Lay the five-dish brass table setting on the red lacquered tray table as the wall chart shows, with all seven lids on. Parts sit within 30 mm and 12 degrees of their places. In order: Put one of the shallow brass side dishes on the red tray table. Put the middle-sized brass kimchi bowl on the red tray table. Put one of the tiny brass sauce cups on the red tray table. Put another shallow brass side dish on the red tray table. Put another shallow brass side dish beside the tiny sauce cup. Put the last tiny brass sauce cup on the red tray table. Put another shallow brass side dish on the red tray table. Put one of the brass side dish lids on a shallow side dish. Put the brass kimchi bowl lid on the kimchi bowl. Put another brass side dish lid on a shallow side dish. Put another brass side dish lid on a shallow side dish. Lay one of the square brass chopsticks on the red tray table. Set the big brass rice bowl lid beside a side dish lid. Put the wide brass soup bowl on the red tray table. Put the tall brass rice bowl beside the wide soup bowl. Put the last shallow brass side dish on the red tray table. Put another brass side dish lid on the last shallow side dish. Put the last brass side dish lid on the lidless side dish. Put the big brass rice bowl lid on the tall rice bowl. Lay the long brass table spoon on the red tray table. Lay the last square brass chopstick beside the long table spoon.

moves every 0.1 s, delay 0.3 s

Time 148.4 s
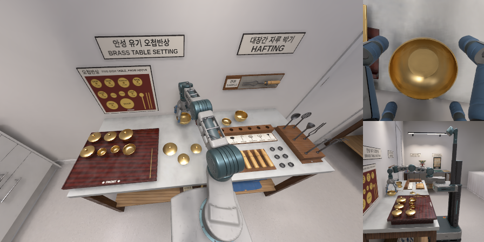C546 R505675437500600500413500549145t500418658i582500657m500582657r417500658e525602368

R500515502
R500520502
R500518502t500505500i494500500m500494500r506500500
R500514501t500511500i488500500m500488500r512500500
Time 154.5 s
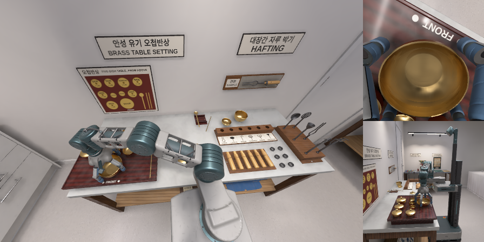C546 R399669324500600500403500523140t500420658i579500658m500580657r421500657e468587314

R534470518502502499500e533480504
R544479521502502499500m500495500r505500500e537480506
R548486524502502499500t500505500i496500500m500495500r505500500
R550490525502502499500i496500500r503500500
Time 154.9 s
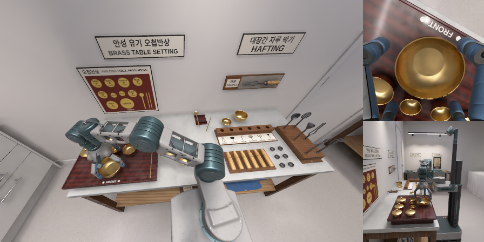C546 R404655327499600501403499524136t500423658i578500658m500578657r423500657e477579315

R550494525i496500500
R550496525502502498500t500505501i493500501m500491501r509500501
R550497525502502498500t500501500i498500500m500499500r501500500
R550498525502502499500t500499500
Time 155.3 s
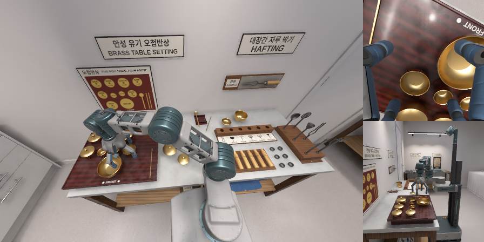C546 R424650337500600504404499526126t500428658i574500658m500573657r428500657e495571317

R550500525502502499500
R551500525502503499500
R550501525502502498500
R550501525502502498500e532494500
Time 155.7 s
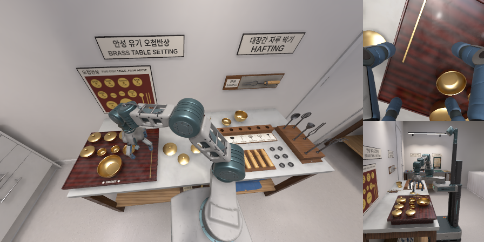C546 R445649348502600507404499529122t500429658i571500658m500570658r430500657e511565318

R550502525502502499500
R550502525502503499500
R550502525502502499500
R550503525502502499500
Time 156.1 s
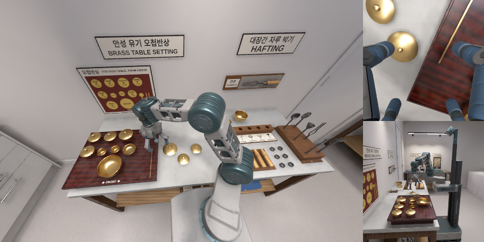C546 R466649359503599510405500532124t500428658i571500658m500571657r429500657e525561318

R550504525502502499500
R550504526502503499500
R549504525502502499500
R550504525502502499500
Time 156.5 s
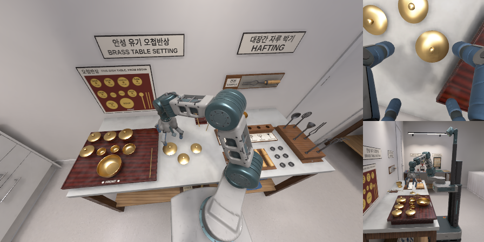C546 R488650369504599513406500535124t500428658i571500658m500571657r429500657e537558318

R550505525503502499500
R550506525503503499500
R549505525502503499500
R550505525502502499500e519506507
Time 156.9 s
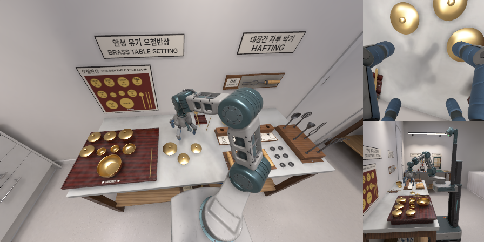C546 R509652380506599515407500538124t500428658i571500658m500571657r429500657e546557319

R550506525502502499500
R550506524503502499500
R549506525503502499500
R549506525503502499500
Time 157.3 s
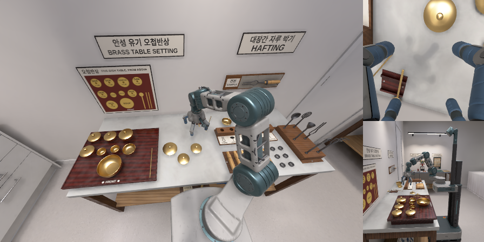C546 R530655391508598518409500541124t500428658i571500658m500571657r429500657e554560322

R550506525502503499500
R550507525502503499500
R549507525503502499500
R550507525503502499500
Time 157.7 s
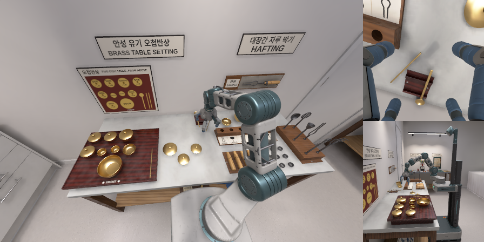C546 R550658401509597521410499543124t500428658i571500658m500571657r429500657e561563326

R549507525503502499500e520516514
R549508525503502499500
R550508524503502499500
R549508525503502500500
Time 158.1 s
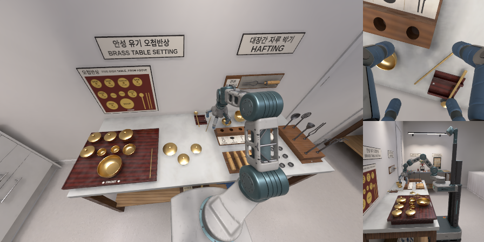C546 R572661412511597523411499546124t500428658i571500658m500571657r429500657e569568333

R548508526502502500500
R549508525502503499500
R549509525503502499500
R549509525503502499500
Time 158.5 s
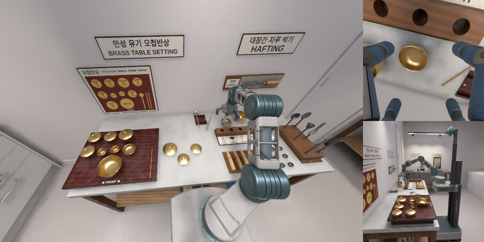C546 R592664422512596526412498548124t500428658i571500658m500571657r429500657e578576341

R549509524503502499500
R547510524503502499500
R539510521503502499500
R529509516
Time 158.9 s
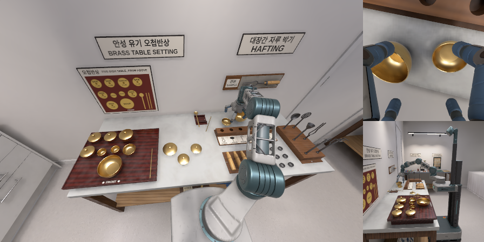C546 R613668433513595528414497551124t500428658i571500658m500571657r429500657e586588349

R515505509
R505502503501501499500
hold
R500499500
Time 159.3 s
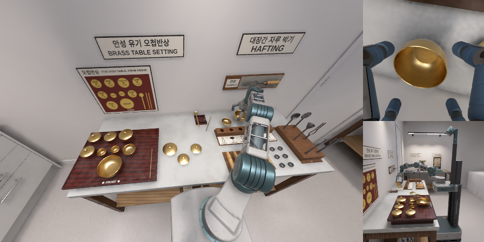C546 R628672440515594530415497553124t500428658i571500658m500571657r429500657e590601355

hold
R501504502
R502512503
R503520504
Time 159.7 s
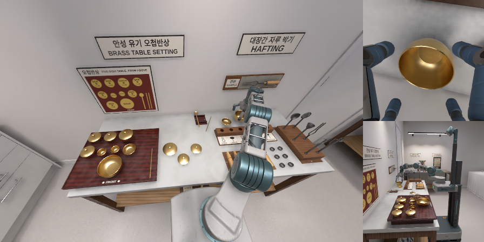C546 R629672441515594530415497553124t500428658i571500658m500571657r429500657e590601355

R502523503
R501520501t500511500i489500500m500488500r512500500
R500515501r513500500
R500509500t500511500i489500500m500488500r512500500
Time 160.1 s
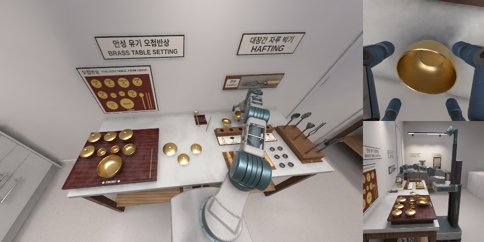C546 R630678442515594530415497553124t500428658i571500658m500571657r429500657e590607357

R500504500t500502500i497500500m500495500r505500500
Rt500511499i483500498m500482498r518500498
Rt500521497i468500494m500468494r532500494
Rt500528493i458500488m500459488r542500488
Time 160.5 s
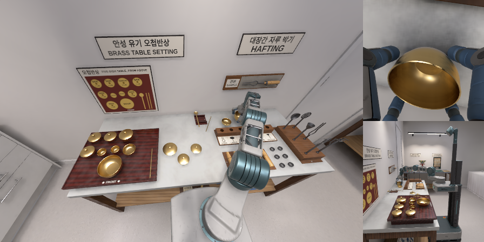C546 R630683442515594530415497553101t500440658i561500658m500560657r441500657e590609358

Rt500518497i468500493m500469493r532500493
Rt500511499i478500497m500479497r522500497
Rt500504500i489500499m500490499r511500499
Rt500499500i497500500m500498500r503500500
